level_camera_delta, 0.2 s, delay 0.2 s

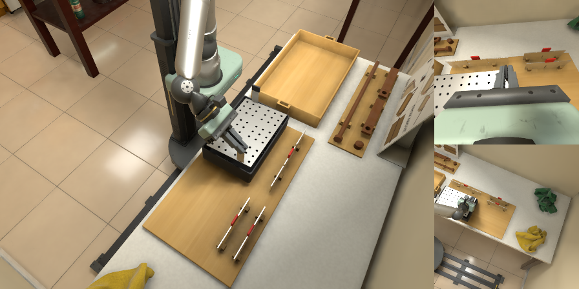R 66 692 459, 68 56 -47, -55 -3 -83, 6. Base. Camera 851, 0 83 56, 100 0 0

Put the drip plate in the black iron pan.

R498516506501500500494
